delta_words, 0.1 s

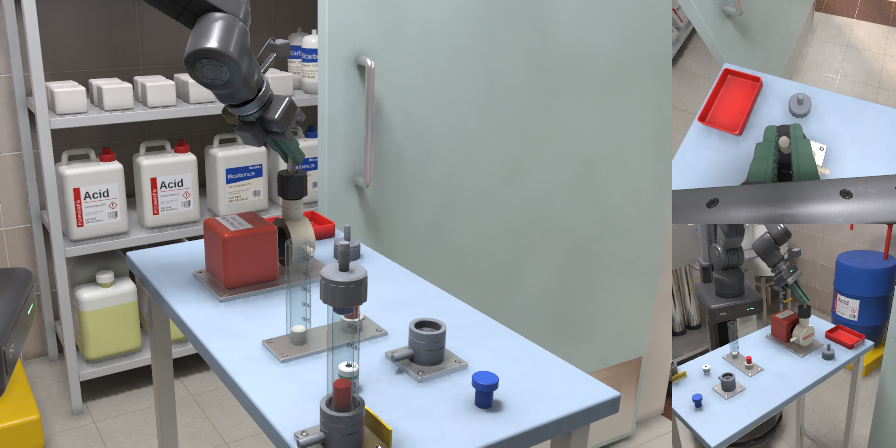R -66 276 1141, 41 75 53, 79 -1 -61, 10. Camera 470, 0 32 95, 100 -1 0

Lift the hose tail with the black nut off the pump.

R up 15 away 1 close 9
